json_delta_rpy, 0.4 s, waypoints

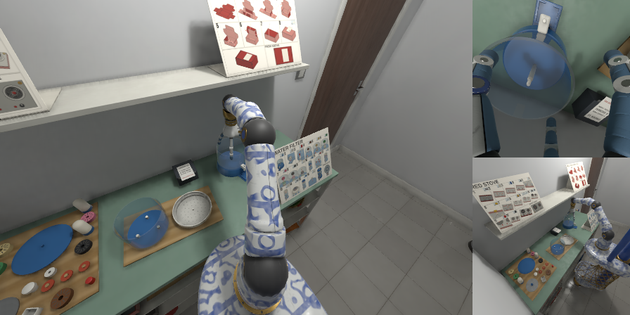R 605 -204 1065, -1 1 -100, -1 100 1, 142, tips 0 -82 147, 71 41 147, -71 41 147. Base. Camera 11 110 1622, 63 -36 -69, -50 -87 0

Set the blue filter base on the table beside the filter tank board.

{"arm": {"position": {"x": 47.1, "y": -24.6, "z": -10.5}, "rotation": {"roll": -0.8, "pitch": -0.8, "yaw": 0.4}, "index": {"index_x": -0.1, "index_y": -0.1, "index_z": 0.1}, "middle": {"middle_x": 0.1, "middle_y": 0.0, "middle_z": 0.0}}, "base": {"forward": 0.0, "left": -0.1, "turn_left": 0.0}}
